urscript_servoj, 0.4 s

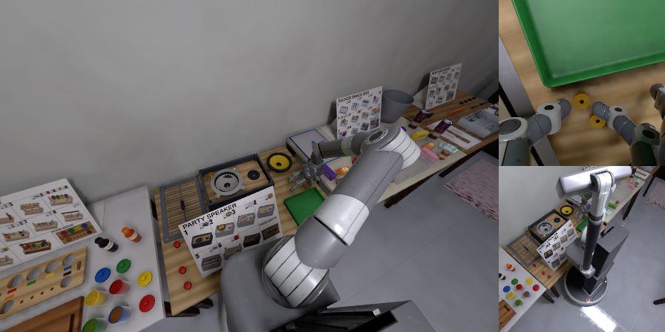R joints 68 64 35 92 -63 47 -98, 485 -395 40, 0 1 -100, 21 98 1, 27, tips 0 -26 175, 30 96 176, 0 24 178, -30 95 176. Torso joints 815. Base. Camera 14 131 940, 61 -21 -77, -32 -95 0
servoj([1.1918, 1.1201, 0.6036, 1.6133, -1.1059, 0.8201, -1.7169])
rq_move(210)
set_thumb([0.000, -0.026, 0.175])
set_index([0.030, 0.096, 0.176])
set_middle([0.000, 0.024, 0.178])
set_ring([-0.030, 0.095, 0.176])
set_torso([0.815])
set_base([0.000, 0.000, 0.0000])

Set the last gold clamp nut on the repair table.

servoj([1.2213, 0.9529, 0.6916, 1.7046, -1.0516, 0.9302, -1.7621])
rq_move(206)
set_thumb([0.000, -0.027, 0.175])
set_index([0.030, 0.117, 0.163])
set_middle([0.000, 0.026, 0.178])
set_ring([-0.030, 0.120, 0.161])
